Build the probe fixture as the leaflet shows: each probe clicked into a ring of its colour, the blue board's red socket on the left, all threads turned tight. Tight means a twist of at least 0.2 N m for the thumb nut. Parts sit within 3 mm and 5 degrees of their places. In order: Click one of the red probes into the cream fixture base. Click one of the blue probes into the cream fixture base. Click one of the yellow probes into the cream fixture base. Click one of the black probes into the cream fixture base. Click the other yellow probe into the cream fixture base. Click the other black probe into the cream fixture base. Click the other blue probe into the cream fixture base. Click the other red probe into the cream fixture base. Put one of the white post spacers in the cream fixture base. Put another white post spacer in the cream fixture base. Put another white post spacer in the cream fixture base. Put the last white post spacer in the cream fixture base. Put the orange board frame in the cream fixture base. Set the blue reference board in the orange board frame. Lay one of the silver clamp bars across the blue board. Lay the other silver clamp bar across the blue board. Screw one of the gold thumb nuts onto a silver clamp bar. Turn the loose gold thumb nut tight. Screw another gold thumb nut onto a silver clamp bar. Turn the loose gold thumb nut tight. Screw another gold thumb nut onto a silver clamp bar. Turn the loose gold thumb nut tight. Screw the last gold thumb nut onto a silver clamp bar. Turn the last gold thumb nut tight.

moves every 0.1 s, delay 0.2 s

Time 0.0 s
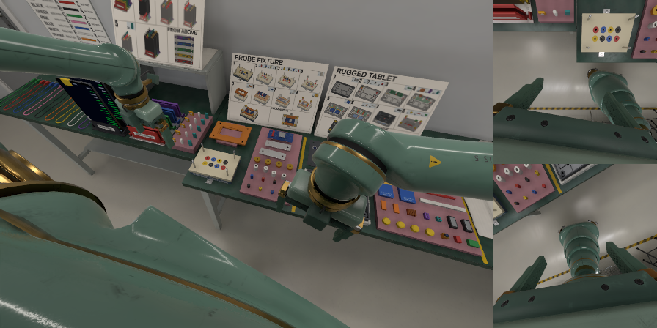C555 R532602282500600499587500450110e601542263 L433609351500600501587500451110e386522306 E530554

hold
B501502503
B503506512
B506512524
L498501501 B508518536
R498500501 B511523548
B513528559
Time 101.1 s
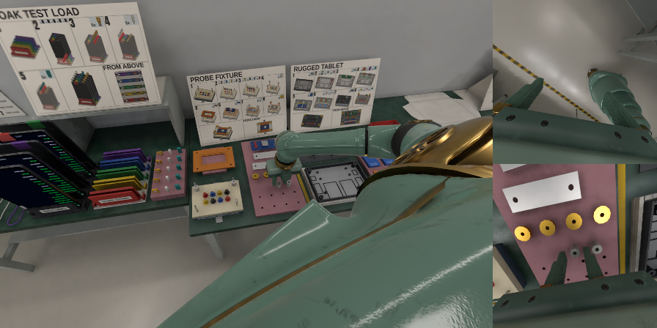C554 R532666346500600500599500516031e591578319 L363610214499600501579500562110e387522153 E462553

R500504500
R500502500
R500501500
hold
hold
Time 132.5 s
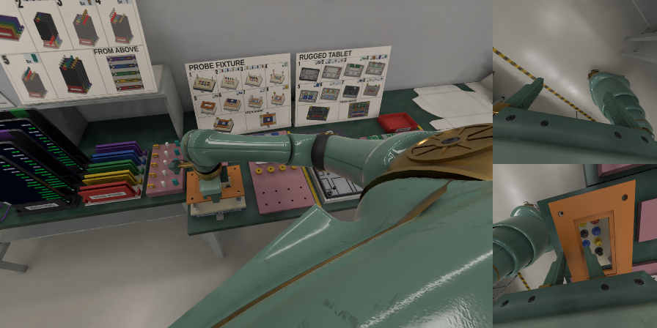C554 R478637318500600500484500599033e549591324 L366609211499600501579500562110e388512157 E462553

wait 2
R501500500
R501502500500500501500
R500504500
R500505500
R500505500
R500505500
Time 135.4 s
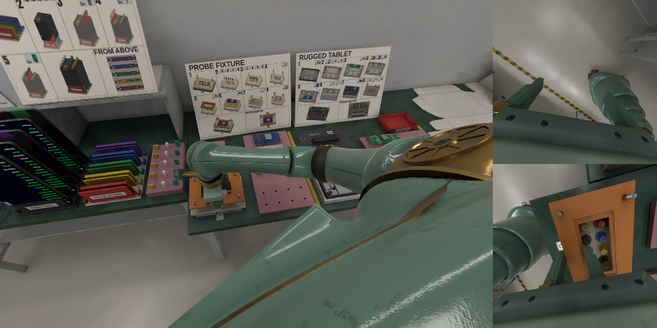C554 R477646318500600500484500599033e550596319 L365609211499600501579500562110e388512157 E462553

R500485500
R503475504
R507471511
R515478526
R523490538
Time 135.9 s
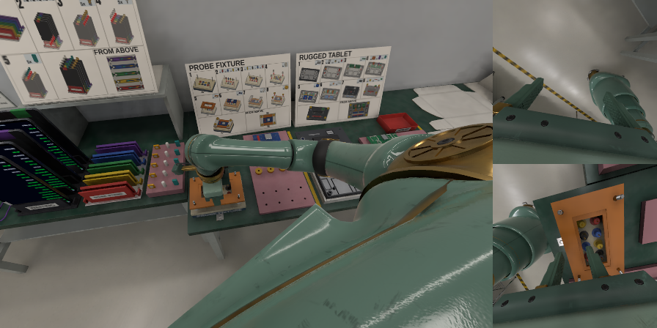C554 R479637321499600500484500599040e551592324 L365609211499600501579500562110e388512157 E462553

R528497546e526490505
R529500547e524492502
R528500546e521492503
R529500546e518491504
R528499546e515491503
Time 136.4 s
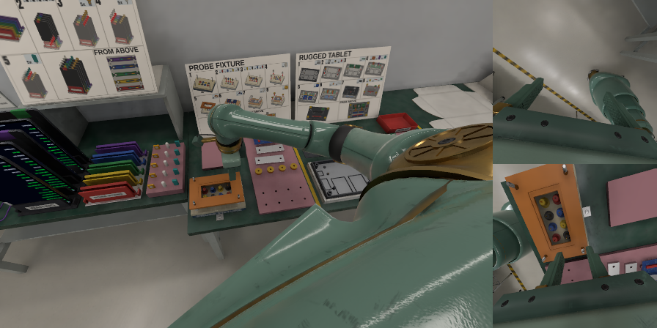C554 R492635343500600499484501599040e562586327 L365610211499600501579500562110e388512157 E462553

R528499546
R529499547
R528500546
R528499547
R528499546
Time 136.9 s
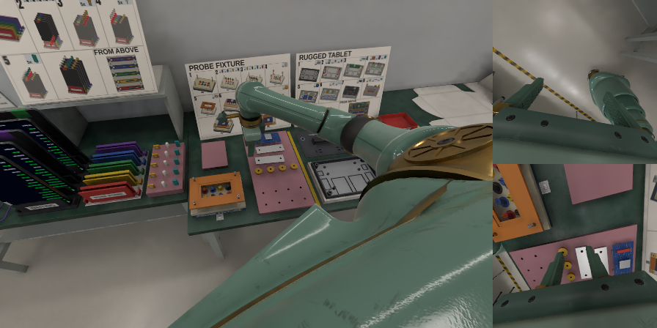C554 R506635367500600499484501599040e568581329 L365610211499600501579500562110e388512157 E462553

R528499546
R527501545
R525509542
R522518537
R514525523
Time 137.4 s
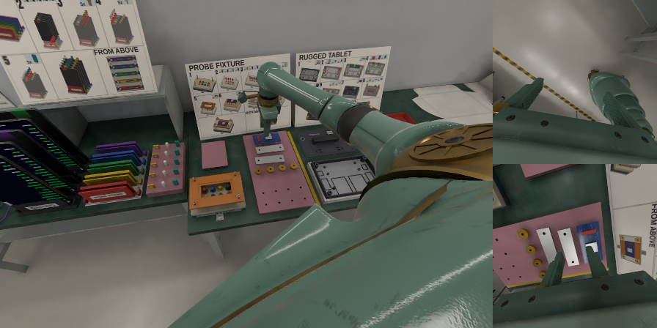C554 R521636391500600499484501599040e563577333 L365609211499600501579500562110e388512157 E462553

R506526510
R501521502
R499512500
R499505500
hold
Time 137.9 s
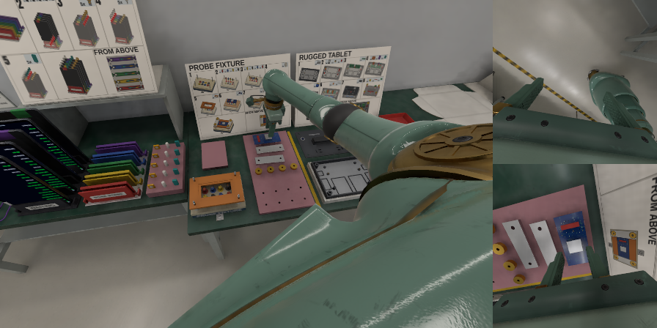C554 R524647397500600499484501599040e556578334 L365610211499600501579500562110e388512157 E462553

hold
hold
R500503499
R499508499
R499512500
R499513500
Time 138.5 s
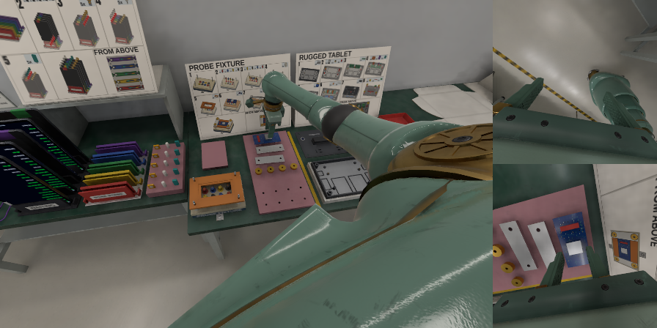C554 R524648397500600500484500599040e555579334 L365610211499600501579500562110e388512157 E462553

R500510500
R500507500
R501504500
R500503500
hold
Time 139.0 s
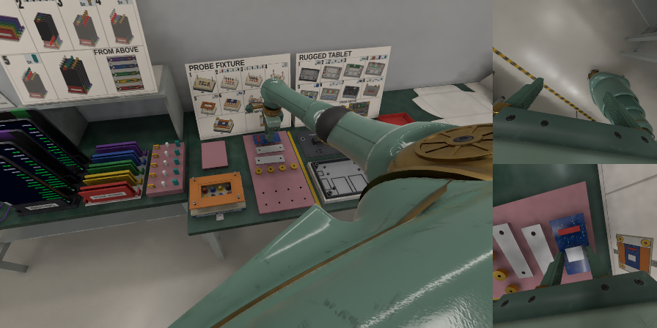C554 R524654397500600500484500599040e552579333 L365610211499600501579500562110e388512157 E462553

hold
hold
R501499500500500499460
hold
R500500499500500500500
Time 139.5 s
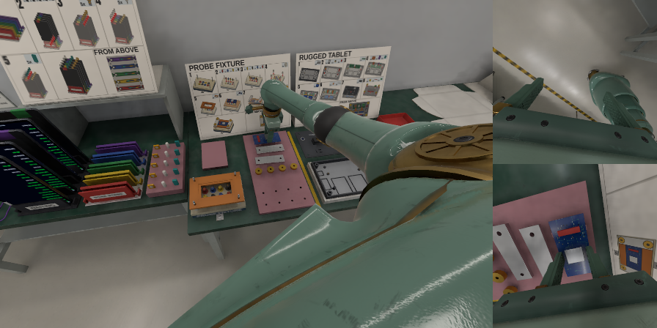C554 R524654397500600500484500599038e552579334 L365610211499600501579500562110e388512157 E462553

R500500499
hold
hold
R500492500
R500484500
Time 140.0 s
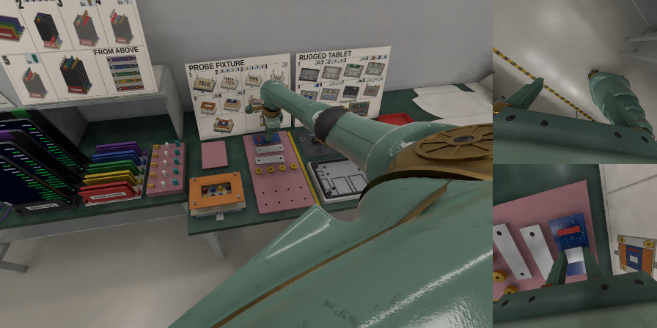C554 R524654397501600500484500599029e552579333 L365610211499600501579500562110e388512157 E462553

R499472497
R495465492
R488464481
R479468469
R473479460
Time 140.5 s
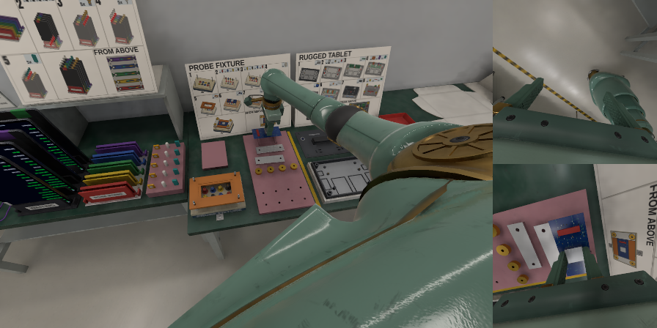C554 R521641393501600501484499599029e561578333 L365609211499600501579500562110e388512157 E462553

R470488456
R469496454
R468499453
R468500453
R468500454
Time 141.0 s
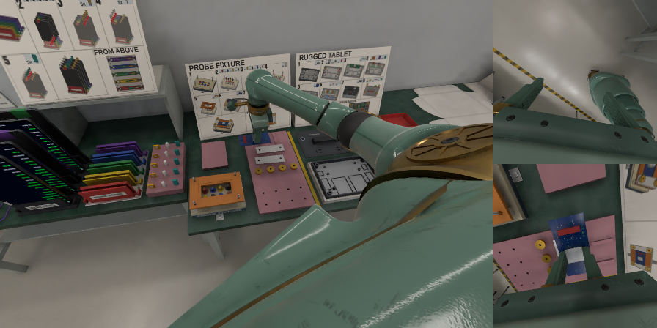C554 R507635371501600501484500599029e566581330 L365610211499600501579500562110e388512157 E462553

R468501453
R468500453e485511495
R468500454e481512495
R468500454e478511495
R468501454
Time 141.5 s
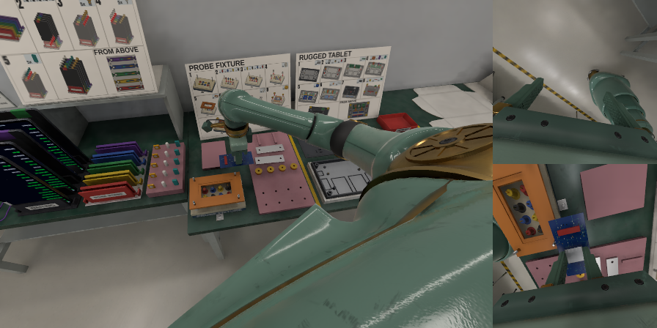C554 R490635348500600500484500599029e559586328 L365609211499600501579500562110e388512157 E462553

R471502457
R479510468
R487517481
R495517491
R499511497
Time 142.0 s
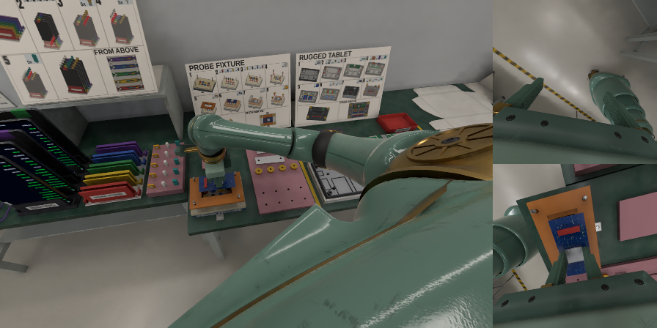C554 R478639329501600500484500599029e549591324 L365610211499600501579500562110e388512157 E462553

hold
hold
hold
R501500500
R501501500
R500503500
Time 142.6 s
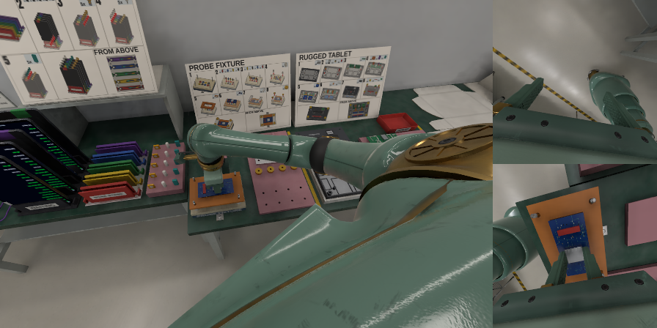C554 R477642329500600500484500599029e549593323 L365610211499600501579500562110e388512157 E462553

R500504500
R500505499
R500505499
R500506500
R500505500
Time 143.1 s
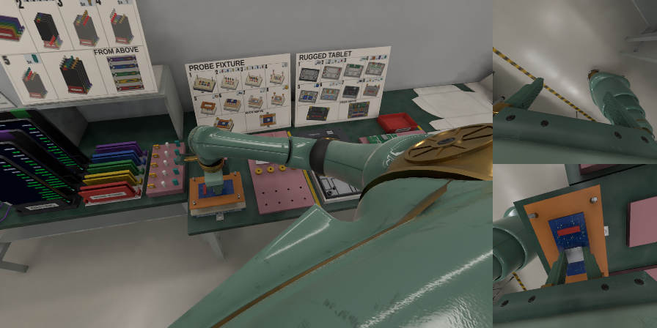C554 R477644328500600500484500599029e549594322 L365610211499600501579500562110e388512157 E462553

R500500500
hold
hold
hold
hold
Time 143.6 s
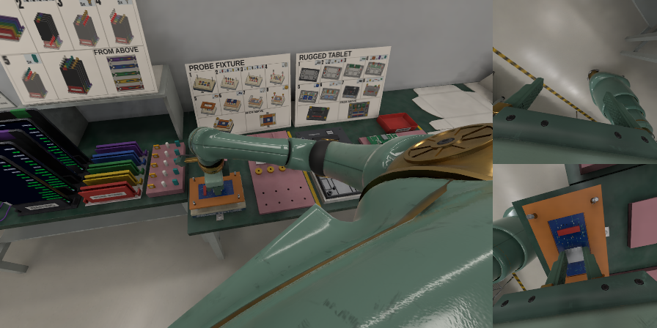C554 R477644329500600500484500599029e549594322 L365610211499600501579500562110e388512157 E462553

hold
R501500500500500500510
R501500500500500500509
R501498500
R500492500
R501484501
R508478506
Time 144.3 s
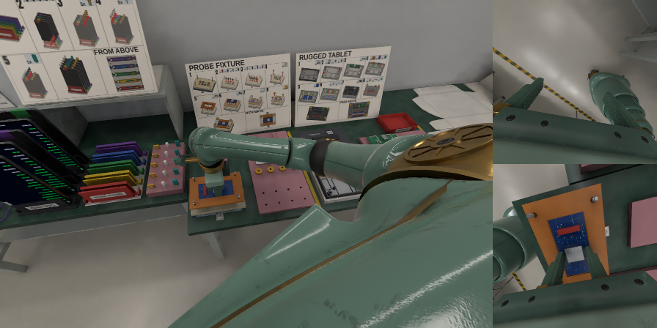C554 R477643329500600500484500599038e549593322 L365610211499600501579500562110e388512157 E462553

R517477513500500500503
R529484524500501500500
R539493533
R544499536e538490501
R545500536500501500500e536490498
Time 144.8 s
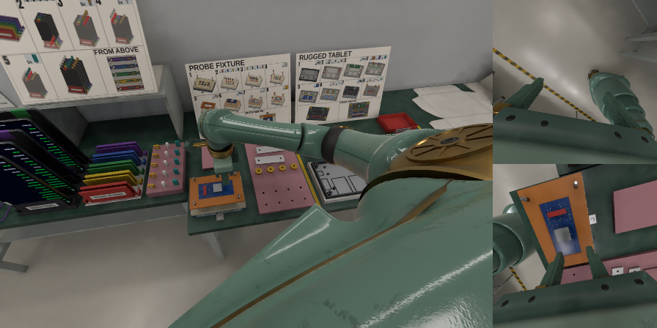C554 R488635338500600500485500599041e560587327 L365610211499600501579500562110e388512157 E462553

R545500536e534488498
R545500537500501500504e531486499
R544500537500501500500e528486498
R544502536e524488497
R538512531501501500500
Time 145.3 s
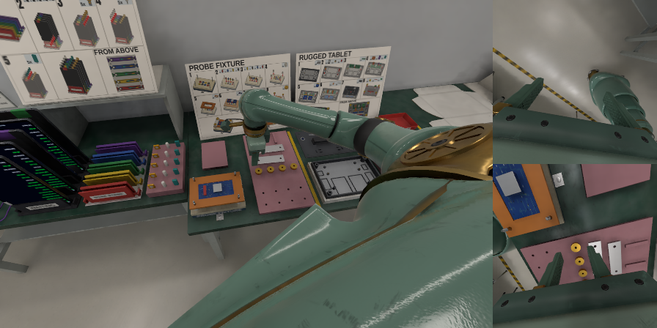C554 R511635357500600499486501599045e577580326 L365610211499600501579500562110e388512157 E462553

R531525524
R518531515501501499500
R507530506
R500522500500501500500
R500513499
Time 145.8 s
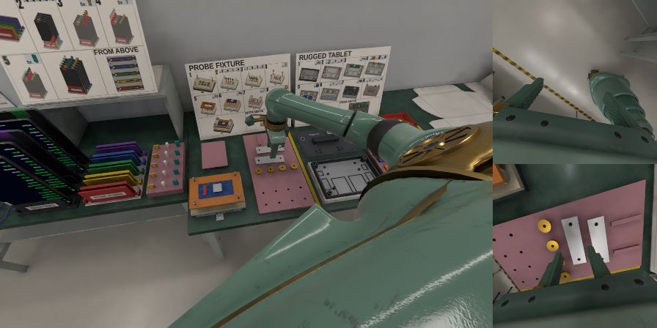C554 R524647368500600499488501599045e580582323 L365610211499600501579500562110e388512156 E462553

R499506499
hold
hold
hold
hold
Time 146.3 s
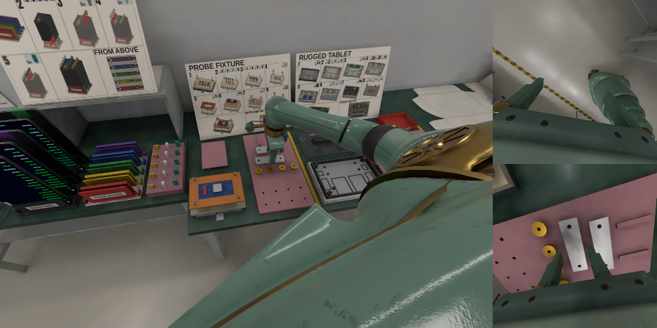C554 R524650367500600499489501599045e579583323 L365610211499600501579500562110e388512157 E462553

R500503500
R500507500
R500510500
R500511500
R500510500
R500507500
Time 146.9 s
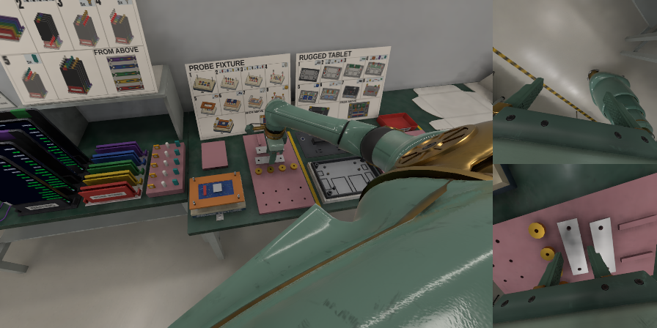C554 R524654367500600499489501599045e578585322 L365610211499600501579500562110e388512157 E462553

R500504500501500500500
R500503500
hold
hold
hold
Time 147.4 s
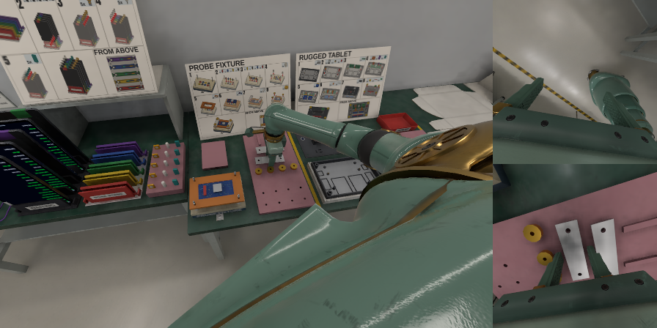C554 R524657368500600500489500599045e577586321 L365610211499600501579500562110e388512157 E462553

R500499499500500500460
R500499499500500500460
R501500500500500500464
hold
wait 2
R500493500500505500500
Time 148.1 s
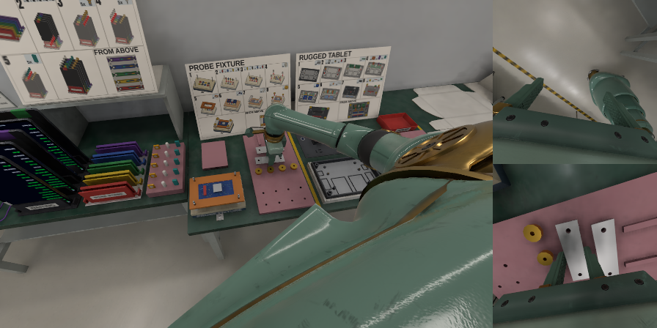C554 R524657367500600500489500599033e577586321 L365610211499600501579500562110e388512157 E462553

R500484500500512500500
R499472499500517500500
R497464497500521500500
R488460492500523500500
R478461486499523500500
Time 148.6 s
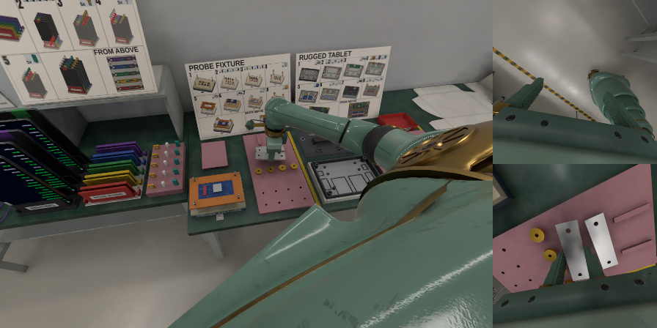C554 R523647367500600501511499599033e580582323 L365610211499600501579500562110e388512157 E462553

R467470479499523500500
R460481474499523500500
R455491471499523501500e472511505
R455496471500522501500
R455499471500522500500
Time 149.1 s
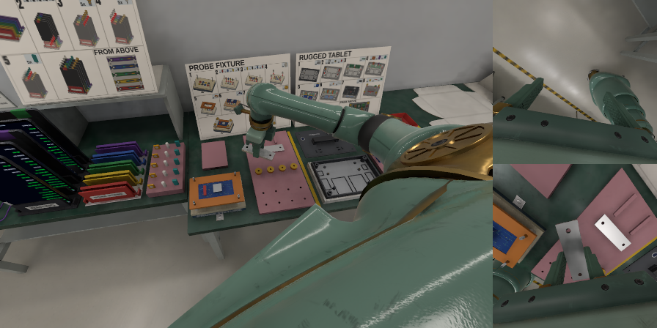C554 R507634356500600500551500586033e573581328 L365610211499600501579500562110e388512157 E462553

R456499471500523500500
R456499471499523501500
R456499471500523501500e462509498
R456499471500523501500e460509496
R455500470500523500500
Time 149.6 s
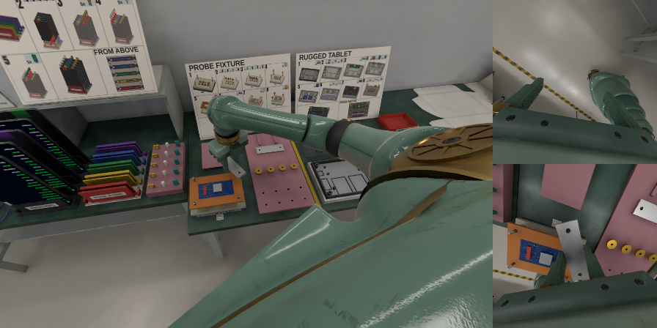C554 R484634342500600500581500559033e554586329 L365610211499600500579500562110e388512157 E462553

R456499472500523500500
R458500473500522501500
R466503477500519501500
R476506483500515501500
R488507492500509501500
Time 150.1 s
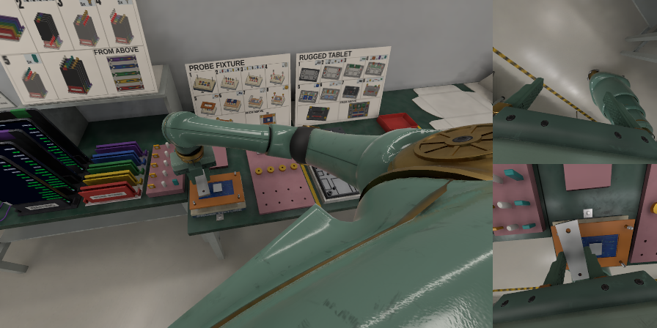C554 R462634328501600501597499524033e534588326 L365610211499600501579500562110e388512157 E462553

R496507497
hold
hold
hold
R501500500
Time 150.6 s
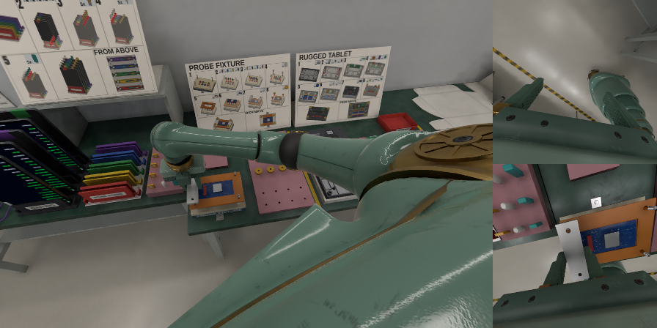C554 R459637326500600501599500516033e531589324 L365610211499600501579500562110e388512157 E462553

R501501500
R500502500501500500500
R500504499
R500505499
R501505500e500505495
R501505500
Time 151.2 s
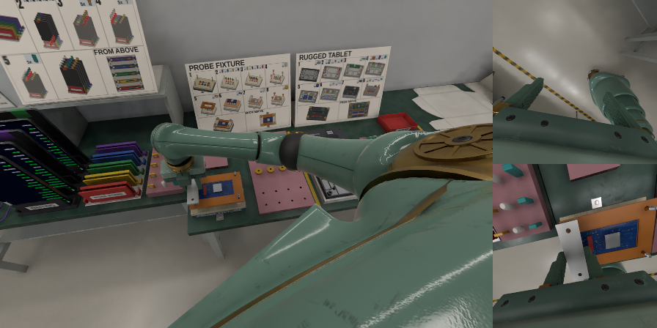C554 R459638325500600501599500516033e531590323 L365610211499600501579500562110e388512157 E462553

R500506500
R500505500
R500505500
R501505500
R501506500
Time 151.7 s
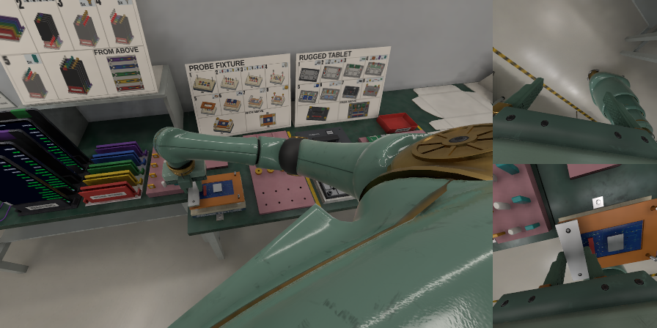C554 R459641325500600501599500516033e531592321 L365610211499600501579500562110e388512157 E462553

R501506499
R500505500
R500504500
hold
R500499500
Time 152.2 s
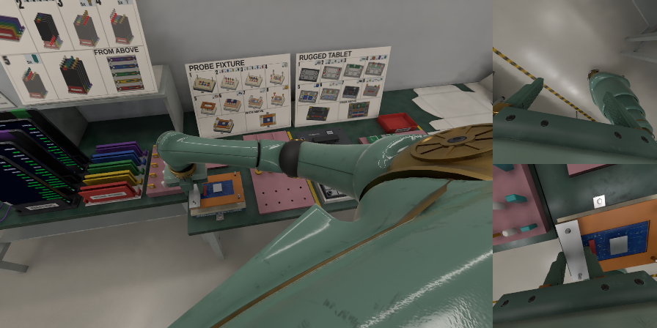C554 R459644326500600501599500516033e531592321 L365610211499600501579500562110e388512157 E462553

hold
hold
hold
hold
hold
R501500500500500500510
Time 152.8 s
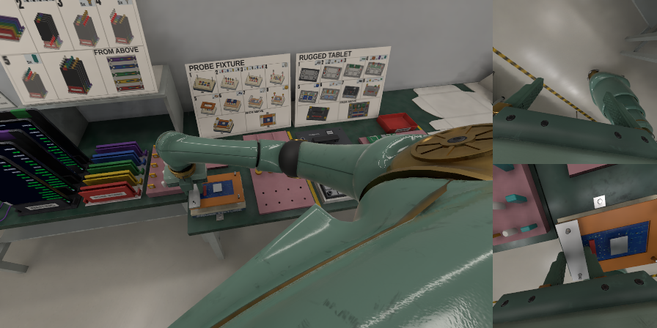C554 R459644325500600501599500516033e531592321 L365610211499600501579500562110e388512157 E462553

R501499500500500500503
R501492500
R502484501500499500500
R509478508500494500500
R519479516500487500500
